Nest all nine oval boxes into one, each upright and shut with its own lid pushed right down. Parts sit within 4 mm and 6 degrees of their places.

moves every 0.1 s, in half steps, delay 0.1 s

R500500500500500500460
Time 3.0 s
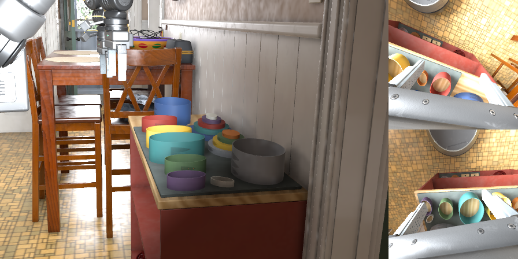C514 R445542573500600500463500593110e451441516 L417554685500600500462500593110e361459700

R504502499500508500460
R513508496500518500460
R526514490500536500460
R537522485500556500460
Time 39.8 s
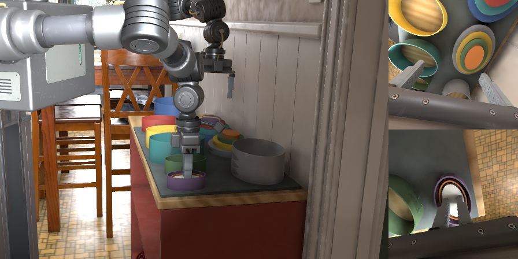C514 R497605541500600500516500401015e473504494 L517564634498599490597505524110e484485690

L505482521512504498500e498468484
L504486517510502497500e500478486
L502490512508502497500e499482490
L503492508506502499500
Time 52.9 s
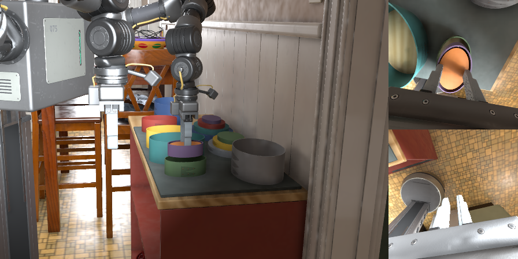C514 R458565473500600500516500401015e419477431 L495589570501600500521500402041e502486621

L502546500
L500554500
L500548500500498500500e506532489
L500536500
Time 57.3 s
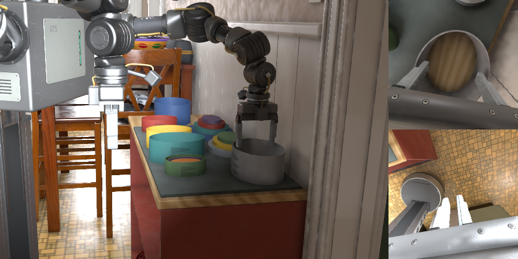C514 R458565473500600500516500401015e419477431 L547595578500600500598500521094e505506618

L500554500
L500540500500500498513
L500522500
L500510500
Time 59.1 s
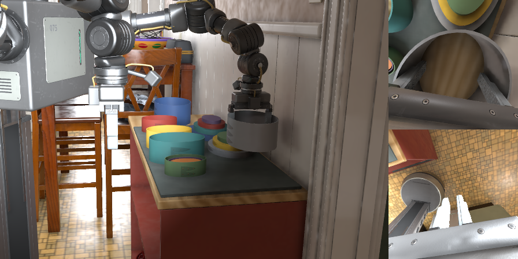C514 R458565473500600500516500401015e419477431 L544586596500600500598500518103e505496636

L478482610500506500500e478476608
L478490612500506502500e475486603
L478496610500506502500e471492599
L478498612e465494598
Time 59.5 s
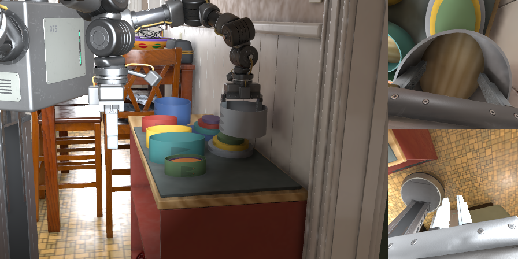C514 R458565473500600500516500401015e419477431 L539582618500600500599500514103e501491658

L478496612500506500500e462494591
L476496612500506500500
L476496610500506500500
L478496610500506500500
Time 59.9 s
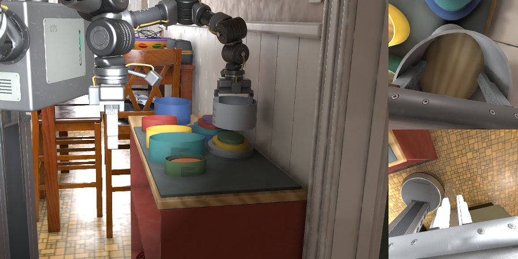C514 R458565473500600500516500401015e419477431 L534582644500600500600500509103e491490682

L478496612500506500500
L478496610502506500500
L478496612502504500500e448504563
L478496610500504500500e447504559
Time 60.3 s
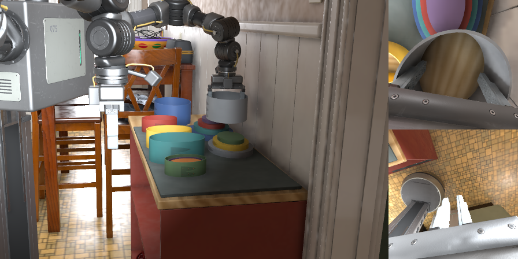C514 R458565474500600500516500401015e419477431 L529581667500600500600500505104e480492697

L478496612500506500500e447508555
L476498610500506500500
L478498610502506500500
L478496610502506500500
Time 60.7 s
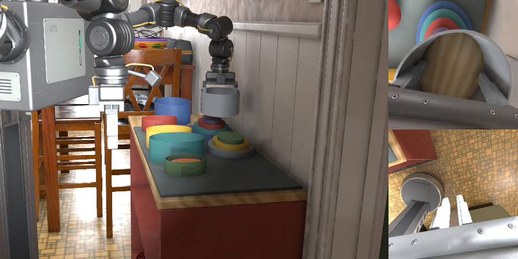C514 R458565473500600500516500401015e419477431 L525581687500600499600500501104e472493706

L478496610500506500500
L476496612500504500500
L478496610502504500500
L480496610502506500500
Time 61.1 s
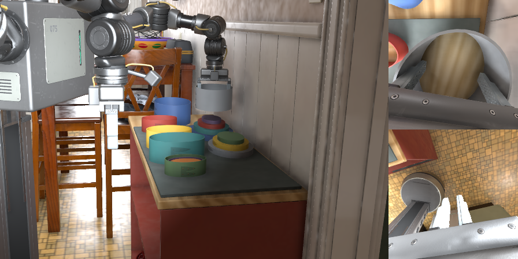C514 R458565473500600500516500401015e419477431 L521580709500600499600500497104e463498714

L481496604
L484496581502504500500
L488496557
L496496528
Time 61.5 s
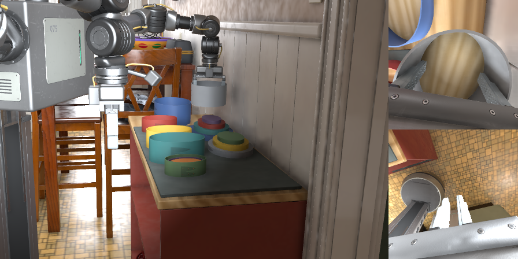C514 R458565474500600500516500401015e419477431 L517580729500600500600500493104e459500716

L499498510
hold
L500498500500500500500
hold
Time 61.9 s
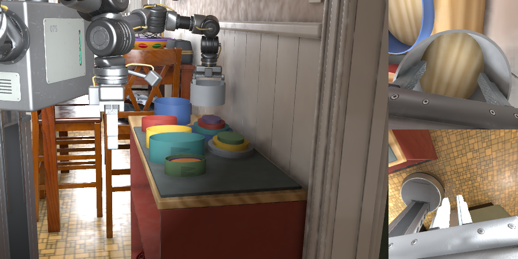C514 R458565473500600500516500401015e419477431 L517580731500600500600500493104e459500716

hold
L500500498
hold
B500500501
B500500503
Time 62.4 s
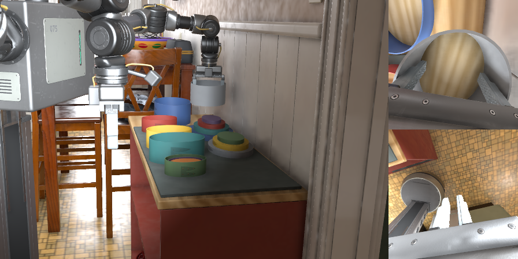C514 R458565473500600500516500401015e419477431 L517580731500600500600500493104e459500716

B500500506
B500500508
B500500509
B500500510
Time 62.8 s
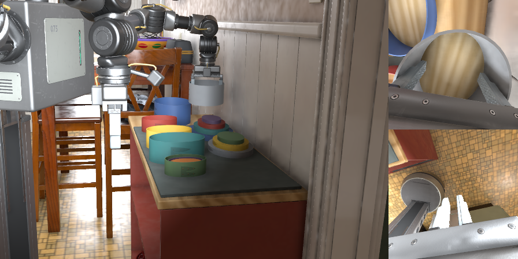C514 R460565475500600500518500402015e422477432 L514580733500600500600500495104e456500718

B500500511
B500500513
B500500514
B500500515
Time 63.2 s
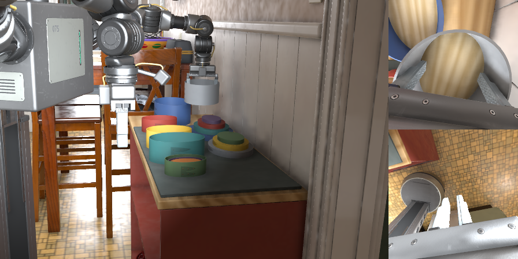C514 R463565477500600500520500402015e426477433 L509580737500600500600500498104e453500720

B500500516
B500500517
B500500517
B500500517
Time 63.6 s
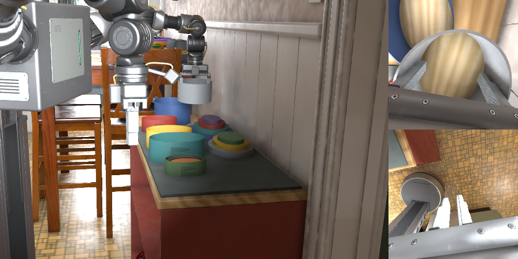C514 R468565482500600500525500403015e433477435 L501580743500600500600500503104e445500723

B500500517
B500500517
B500500517
B500500517
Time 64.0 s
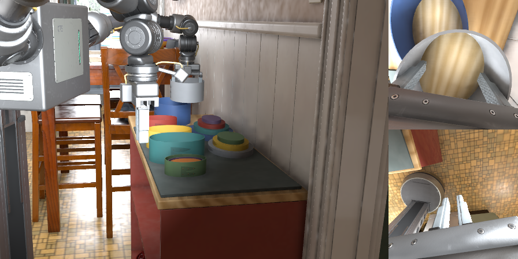C514 R473565487500600500531500405015e442477439 L491580750500600500600500509104e436500727

B500500517
B500500515
B500500514
B500500513
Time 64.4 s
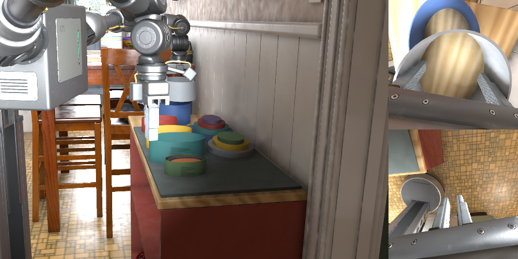C514 R477565491500600500535500406015e447477442 L483580755500600500599500513104e430500729

B500500513
B500500511
B500500509
B500500508
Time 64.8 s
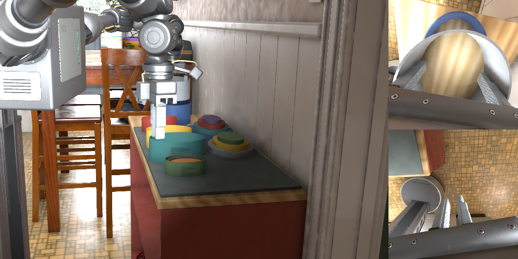C514 R480565495500600500539500408015e452477444 L477580759500600500599500517104e424500731

B500500506
B500500504
B500500503
hold
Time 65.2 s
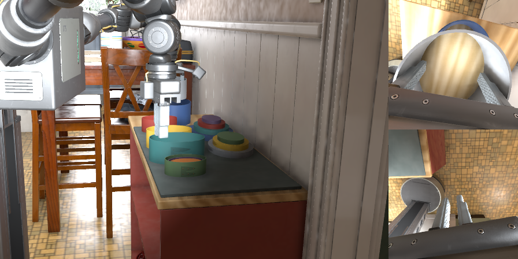C514 R482565497500600500540500408015e455477446 L473580761500600500598500519104e421500732

B500500507
B500500513
B500500514
hold
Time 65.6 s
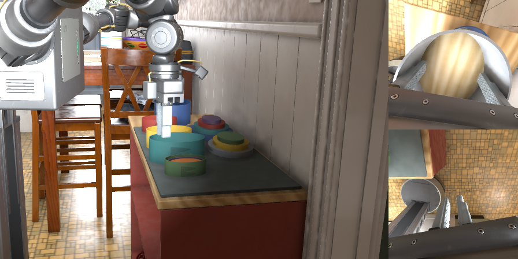C514 R484565500500600500543500410015e459477448 L468580763500600500598500522104e416500733

hold
hold
hold
hold
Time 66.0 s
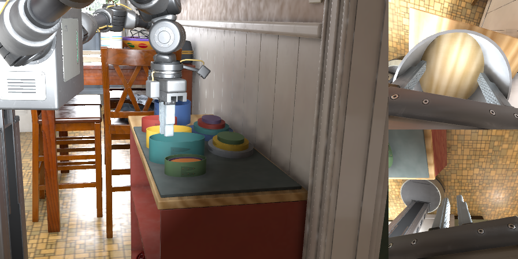C514 R484565500500600500543500410015e459477448 L467580764500600500598500522104e416500733

hold
hold
hold
L506506499
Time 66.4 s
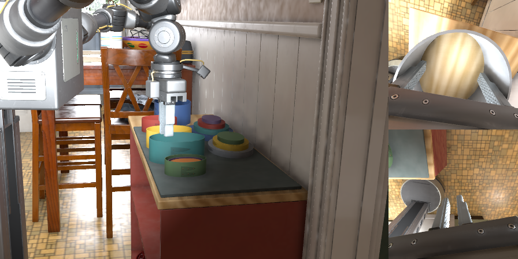C514 R484565501500600500543500410015e459477448 L467580764500600500598500522104e416500733

L516512500
L530510500
L542506502
L540502500
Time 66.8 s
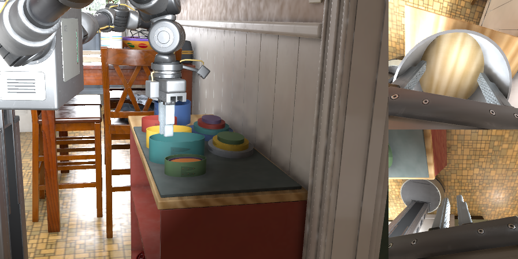C514 R484565501500600500543500410015e459477448 L471582764500600500598500522104e423500731

L531502498
L514502498
hold
L500498500500500498500
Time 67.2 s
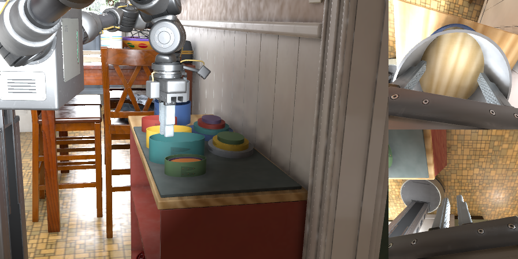C514 R484565500500600500543500410015e459477448 L476583764500600500598500522104e428500730

L500498500
hold
hold
hold
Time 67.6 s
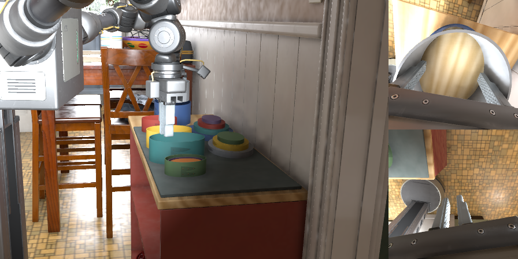C514 R484565500500600500543500410015e459477448 L476583764500600500598500522104e427500730

L500510502
L500526502
L500542500e504530503
L498552500e504538503
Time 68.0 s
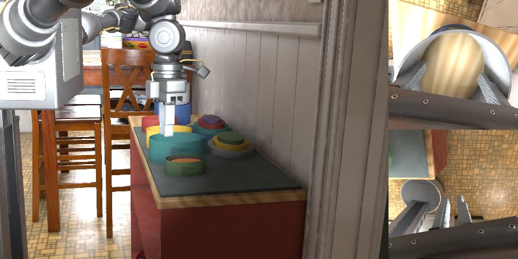C514 R484565500500600500543500410015e459477448 L476588764500600500598500522104e428503730

L498558500
L498558500
L498558500
L498556500
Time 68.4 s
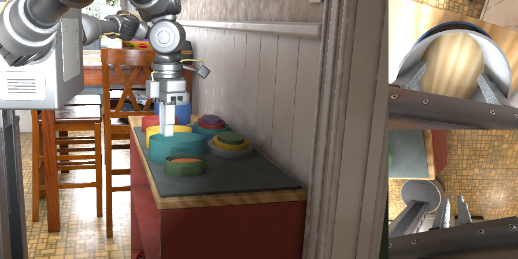C514 R484565501500600500543500410015e459477448 L476598764500600500598500522104e428508730

L500544500e506532499
L500532500
L500518500
hold
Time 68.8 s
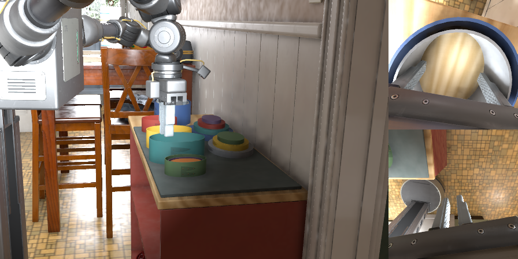C514 R484565501500600500543500410015e459477448 L476608764500600500598500522104e430514730

hold
hold
L500500500500500500490
hold
hold
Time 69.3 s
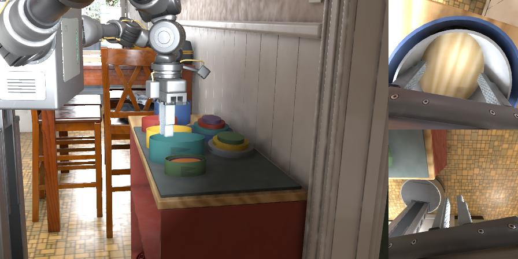C514 R484565501500600500543500410015e459477448 L476608764500600500598500522100e430514730

hold
hold
hold
L498482500
L498458500
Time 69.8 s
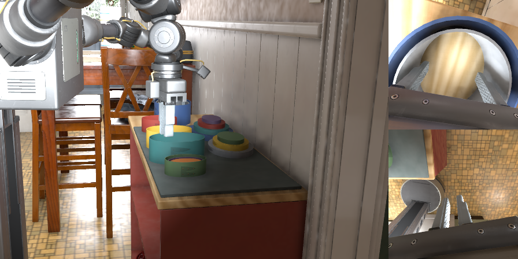C514 R484565501500600500543500410015e459477448 L476607764500600500598500522094e430514730

L500428498
L501406496
L506402489
L514416476500500502492
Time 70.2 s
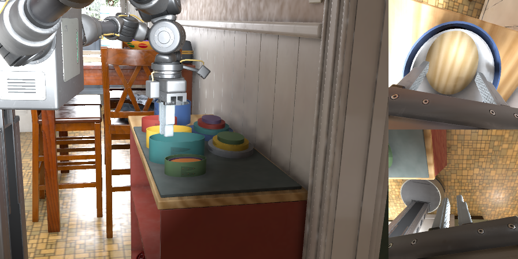C514 R484565501500600500543500410015e459477448 L476592764501600500597499522094e427506731

L528450449
L541482427
L552500411500502500500e520486491
L555506403
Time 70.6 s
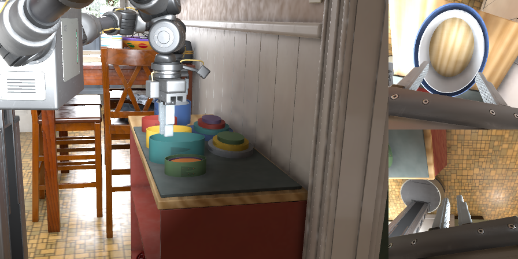C514 R484565500500600500543500410015e459477448 L481583755500600501597500522094e427504730

L555506399
L555506399e544484478
L555506399
L555506401
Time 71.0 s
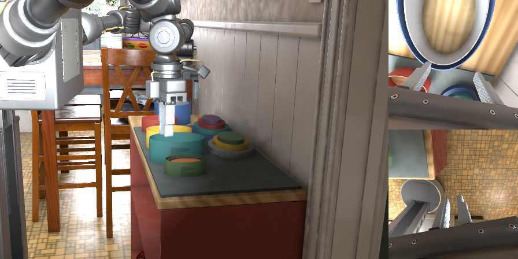C514 R484565501500600500543500410015e459477448 L494585732500600501598500521086e437500725

L557508401
L557510401
L555510401
L555510401500502502500
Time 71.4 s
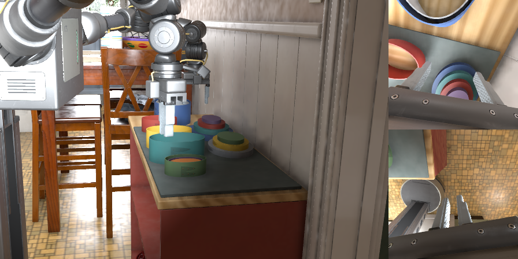C514 R484565501500600500543500410015e459477448 L505586712500600501598500522086e449500718

L555510403e567500445
L552510407e563498443
L541508425
L528504449
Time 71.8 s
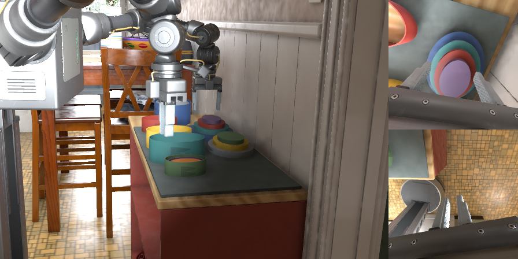C514 R484565500500600500543500410015e459477448 L516588692499600501598500521086e462500706

L514502476
hold
hold
hold
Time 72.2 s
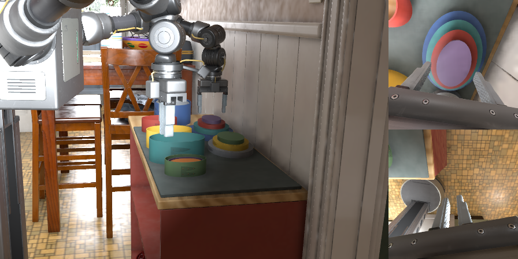C514 R484565501500600500543500410015e459477448 L519589688499600501598500521086e464501704

hold
L500512500498500498500
L500524502
L500530502
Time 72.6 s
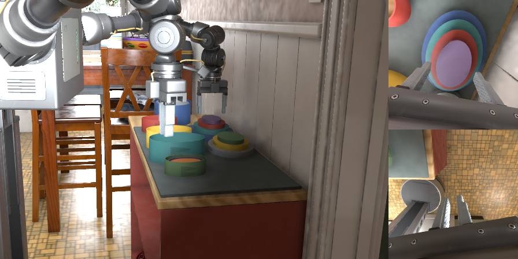C514 R484565500500600500543500410015e459477448 L519591688500600500598500521086e464501705

L500526502
L500516500
hold
L500500500
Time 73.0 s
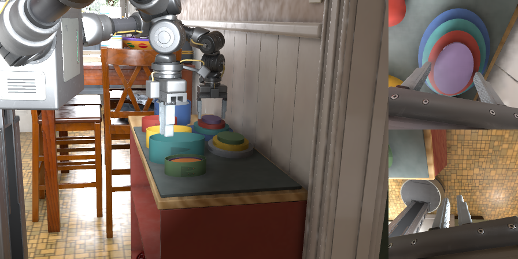C514 R484565500500600500543500410015e459477448 L519595688500600500598500521086e464504705

L500500500500500500477
hold
hold
hold
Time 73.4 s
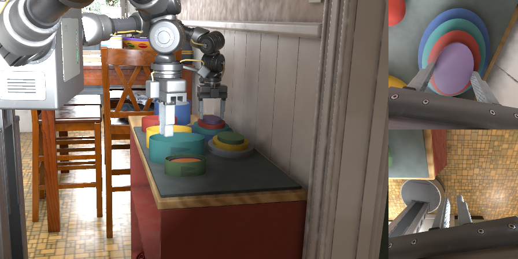C514 R484565500500600500543500410015e459477448 L519595688500600500598500521073e464504705

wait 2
L499486494500502500500
L497472481500506500500
L491468454500516500500
L484474427500528500500
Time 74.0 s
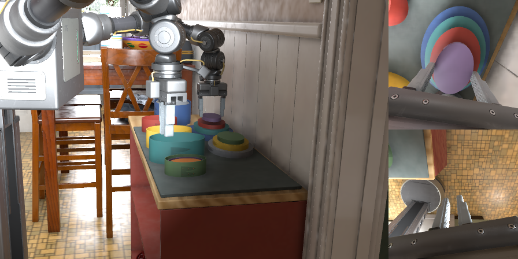C514 R484565501500600500543500410015e459477448 L518591684501600500599499516073e464502705

L480482404500536500500e518478474
L479486394500540500500e524466463
L478490392500542500500e529466454
L478490392500542502500e529476454
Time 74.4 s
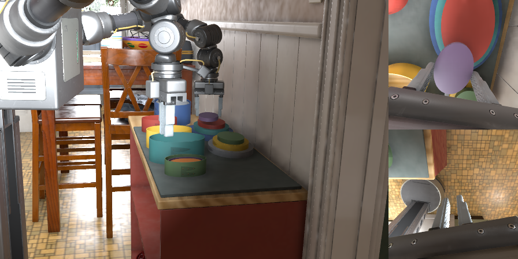C514 R484565500500600500543500410015e459477448 L514588664501600500599499488073e468496698

L478490392498542502500e532486448
L479490392498542500500e532488444
L479492392500540500500e533488438
L478494390500540500500e534490430
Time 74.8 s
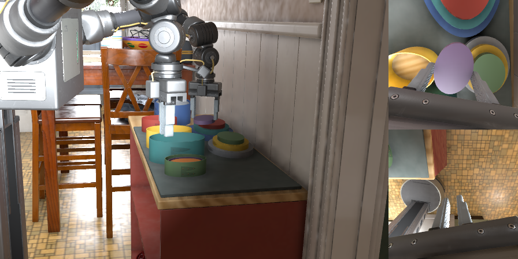C514 R484565501500600500543500410015e459477448 L510586641501600500592499460073e475493686

L478496392500542500500e533492426
L478498392500542500500e532494422
L478500392500542502500e531498416
L478500390500542502500e527498413
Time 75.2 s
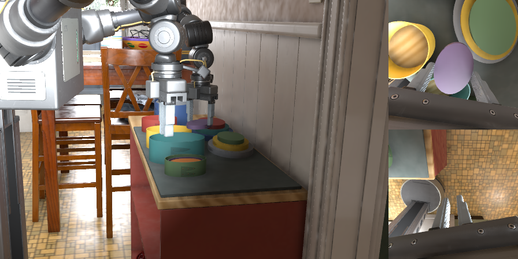C514 R484565500500600500543500410015e459477448 L505586619500600500576500435073e482492670

L478500390498542500500e521496410
L478500392498540500500
L478500392500540500500
L478500392500540500500
